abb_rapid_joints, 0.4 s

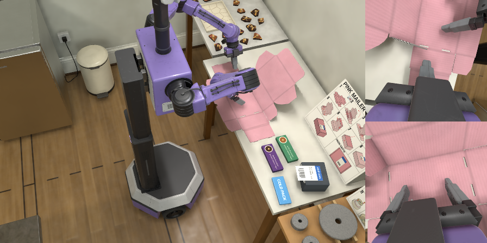R joints 97 -1 43 104 -118 -73 151, 461 10 31, 62 1 -78, 2 -100 0, 94. L joints 73 57 85 98 -64 -64 -36, 503 185 75, 3 -43 -90, -100 -4 -2, 0. Torso joints 831. Base. Camera -202 -1156 1626, 16 56 -82, 96 -29 -1
T_ROB_R: MoveAbsJ [97.1,-1.4,43.3,104.1,-118.0,-72.6,151.5], vmax, fine, tool0;
T_ROB_R: g_MoveTo 94.0;
T_ROB_L: MoveAbsJ [73.2,56.5,84.9,97.8,-64.4,-64.3,-36.0], vmax, fine, tool0;
T_ROB_L: g_MoveTo 0.0;
Set_torso [831.3];
Set_base [0.0,0.0,0.0];

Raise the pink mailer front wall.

T_ROB_R: MoveAbsJ [98.4,10.8,50.0,93.7,-78.2,-58.5,99.2], vmax, fine, tool0;
T_ROB_R: g_MoveTo 84.0;
T_ROB_L: MoveAbsJ [68.1,69.8,79.4,126.7,-114.8,-49.9,20.2], vmax, fine, tool0;
Set_torso [830.4];
